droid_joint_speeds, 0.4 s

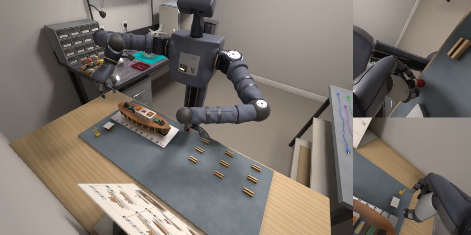R joints 100 54 -83 116 -112 87 -114, 535 -218 230, 0 -1 -100, 100 -10 0, 27, tips 15 18 125, 15 76 125, 6 44 74, -10 40 65, -22 39 59. L joints 76 39 -88 101 120 -101 -137, 364 135 43, -15 -31 -94, 96 -28 -6, 12, tips 15 -26 124, 16 -61 126, 6 -44 74, -10 -40 66, -21 -39 60. Torso joints 619. Base. Camera 963 327 671, -67 -30 -67, -45 89 6

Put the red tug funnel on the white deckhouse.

[0.00, 0.02, 0.00, -0.03, 0.01, -0.02, -0.05, 0.72, 0.000, 0.000, 0.000, 0.000, 0.000, 0.000, 0.000, 0.000, 0.000, 0.000, 0.000, 0.000, 0.000, 0.000, 0.000, 0.05, 0.00, 0.04, 0.02, 0.06, -0.04, 0.06, 1.00, 0.002, -0.024, -0.007, 0.005, 0.025, -0.011, 0.000, 0.000, -0.005, 0.000, 0.001, -0.005, -0.001, 0.000, -0.004, 0.000, 0.000, 0.000, 0.000]
